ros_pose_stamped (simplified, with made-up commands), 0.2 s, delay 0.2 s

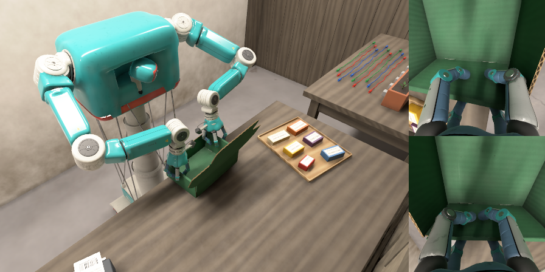R 399 -74 829, 3 -13 -99, 79 -61 10, 11, tips 0 -11 117, 12 0 119, 0 13 120, -12 0 119. L 372 172 829, 24 -1 -97, -64 -75 -16, 29, tips 0 26 122, 24 0 121, 0 -16 120, -16 0 119. Base. Camera 992 -467 1676, -55 50 -67, 69 73 -2
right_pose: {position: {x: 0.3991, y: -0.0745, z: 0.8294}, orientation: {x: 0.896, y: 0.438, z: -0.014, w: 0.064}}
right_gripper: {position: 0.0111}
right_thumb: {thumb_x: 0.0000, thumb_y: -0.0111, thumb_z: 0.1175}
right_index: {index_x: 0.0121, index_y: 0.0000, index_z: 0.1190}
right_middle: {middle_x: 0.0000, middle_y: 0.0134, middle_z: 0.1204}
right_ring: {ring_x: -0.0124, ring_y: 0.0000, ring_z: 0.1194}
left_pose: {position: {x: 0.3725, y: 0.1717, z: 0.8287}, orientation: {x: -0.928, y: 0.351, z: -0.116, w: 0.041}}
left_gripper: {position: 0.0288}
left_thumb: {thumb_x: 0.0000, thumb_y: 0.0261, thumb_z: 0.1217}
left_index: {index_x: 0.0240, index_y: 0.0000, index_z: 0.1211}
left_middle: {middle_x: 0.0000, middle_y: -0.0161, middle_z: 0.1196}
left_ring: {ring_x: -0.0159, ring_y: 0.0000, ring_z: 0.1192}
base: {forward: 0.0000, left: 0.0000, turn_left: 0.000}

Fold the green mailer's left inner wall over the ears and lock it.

right_pose: {position: {x: 0.3969, y: -0.0761, z: 0.8216}, orientation: {x: 0.893, y: 0.445, z: -0.020, w: 0.065}}
right_gripper: {position: 0.0000}
right_thumb: {thumb_x: 0.0000, thumb_y: 0.0094, thumb_z: 0.1020}
right_index: {index_x: -0.0215, index_y: 0.0000, index_z: 0.0865}
right_middle: {middle_x: 0.0000, middle_y: -0.0227, middle_z: 0.0857}
right_ring: {ring_x: 0.0212, ring_y: 0.0000, ring_z: 0.0875}
left_pose: {position: {x: 0.3748, y: 0.1755, z: 0.8283}, orientation: {x: -0.929, y: 0.340, z: -0.146, w: -0.017}}
left_gripper: {position: 0.0102}
left_thumb: {thumb_x: 0.0000, thumb_y: 0.0015, thumb_z: 0.1091}
left_index: {index_x: -0.0054, index_y: 0.0000, index_z: 0.1032}
left_middle: {middle_x: 0.0000, middle_y: 0.0081, middle_z: 0.1026}
left_ring: {ring_x: 0.0079, ring_y: 0.0000, ring_z: 0.1034}
